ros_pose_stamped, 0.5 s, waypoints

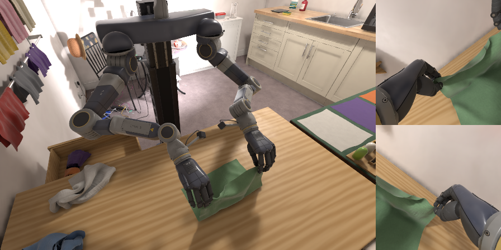R 659 -104 904, 47 5 -88, 88 11 47, 0, tips 16 43 122, 21 56 125, 4 54 124, -13 52 122, -28 53 109. L 635 133 893, 47 -4 -88, -88 7 -47, 0, tips 15 -43 123, 21 -55 125, 4 -54 124, -13 -50 122, -27 -52 109. Base. Camera 872 -241 1449, -69 28 -67, 40 92 -3
right_pose: {position: {x: 0.6586, y: -0.1035, z: 0.9036}, orientation: {x: 0.644, y: 0.726, z: 0.180, w: 0.161}}
right_gripper: {position: 0.0000}
right_thumb: {thumb_x: 0.0158, thumb_y: 0.0432, thumb_z: 0.1223}
right_index: {index_x: 0.0212, index_y: 0.0561, index_z: 0.1251}
right_middle: {middle_x: 0.0041, middle_y: 0.0545, middle_z: 0.1245}
right_ring: {ring_x: -0.0126, ring_y: 0.0518, ring_z: 0.1216}
right_little: {little_x: -0.0280, little_y: 0.0535, little_z: 0.1092}
left_pose: {position: {x: 0.6345, y: 0.1328, z: 0.8932}, orientation: {x: -0.656, y: 0.714, z: -0.181, w: 0.165}}
left_gripper: {position: 0.0000}
left_thumb: {thumb_x: 0.0147, thumb_y: -0.0426, thumb_z: 0.1227}
left_index: {index_x: 0.0210, index_y: -0.0549, index_z: 0.1253}
left_middle: {middle_x: 0.0037, middle_y: -0.0537, middle_z: 0.1244}
left_ring: {ring_x: -0.0126, ring_y: -0.0499, ring_z: 0.1218}
left_little: {little_x: -0.0271, little_y: -0.0517, little_z: 0.1095}
base: {forward: 0.0000, left: 0.0000, turn_left: 0.000}

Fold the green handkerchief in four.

right_pose: {position: {x: 0.6139, y: -0.1058, z: 0.8736}, orientation: {x: 0.642, y: 0.728, z: 0.180, w: 0.162}}
right_thumb: {thumb_x: 0.0162, thumb_y: 0.0486, thumb_z: 0.1203}
right_index: {index_x: 0.0202, index_y: 0.0514, index_z: 0.1229}
right_middle: {middle_x: 0.0043, middle_y: 0.0553, middle_z: 0.1243}
right_ring: {ring_x: -0.0126, ring_y: 0.0525, ring_z: 0.1216}
right_little: {little_x: -0.0278, little_y: 0.0544, little_z: 0.1093}
left_pose: {position: {x: 0.5899, y: 0.1306, z: 0.8632}, orientation: {x: -0.656, y: 0.715, z: -0.180, w: 0.164}}
left_thumb: {thumb_x: 0.0160, thumb_y: -0.0489, thumb_z: 0.1200}
left_index: {index_x: 0.0209, index_y: -0.0495, index_z: 0.1234}
left_middle: {middle_x: 0.0039, middle_y: -0.0535, middle_z: 0.1239}
left_ring: {ring_x: -0.0126, ring_y: -0.0508, ring_z: 0.1218}
left_little: {little_x: -0.0280, little_y: -0.0526, little_z: 0.1095}
